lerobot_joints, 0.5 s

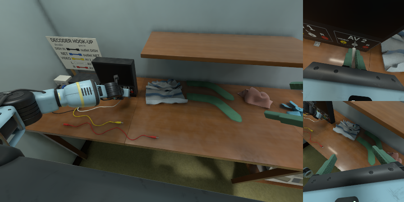R joints 38 69 20 140 -94 80 -6, 407 -308 365, 69 40 -60, 68 -65 34, 110. L joints 96 43 -96 86 -143 48 69, 673 273 65, 69 2 -72, 2 -100 -1, 11. Torso joints 449. Base. Head 9 47. Camera 167 12 563, 68 10 -73, 15 -99 0
{"right_j1.pos": 38.0, "right_j2.pos": 69.0, "right_j3.pos": 20.2, "right_j4.pos": 140.1, "right_j5.pos": -93.6, "right_j6.pos": 79.6, "right_j7.pos": -5.6, "right_grip.pos": 100, "left_j1.pos": 95.9, "left_j2.pos": 42.6, "left_j3.pos": -96.1, "left_j4.pos": 85.8, "left_j5.pos": -143.2, "left_j6.pos": 48.5, "left_j7.pos": 68.8, "left_grip.pos": 10, "t1.pos": 449.3, "forward.pos": 0.0, "left.pos": 0.0, "turn_left.pos": 0.0, "pan.pos": 8.7, "tilt.pos": 46.9}

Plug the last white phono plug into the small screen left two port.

{"right_j1.pos": 38.1, "right_j2.pos": 69.1, "right_j3.pos": 19.9, "right_j4.pos": 140.0, "right_j5.pos": -93.7, "right_j6.pos": 79.4, "right_j7.pos": -5.7, "right_grip.pos": 100, "left_j1.pos": 96.1, "left_j2.pos": 40.8, "left_j3.pos": -95.8, "left_j4.pos": 81.9, "left_j5.pos": -141.4, "left_j6.pos": 47.1, "left_j7.pos": 66.6, "left_grip.pos": 0, "t1.pos": 449.4, "forward.pos": 0.1, "left.pos": 0.2, "turn_left.pos": 0.0, "pan.pos": 8.6, "tilt.pos": 46.9}
